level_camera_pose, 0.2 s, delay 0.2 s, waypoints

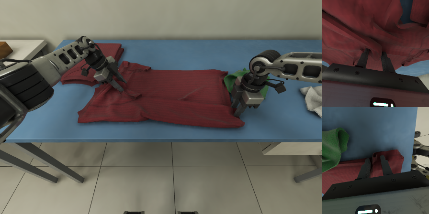R 294 444 359, 0 100 0, -1 0 -100, 30. L -177 445 504, 47 88 4, 15 -12 98, 36. Base. Head 0 50. Camera 1271, 0 77 64, 100 0 0
R573611340500600500499500400030 L456611376547588504515488598036 B500500500 E500500

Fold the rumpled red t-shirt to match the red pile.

R574606340500600500499500400030 L454605377547588503515488598036
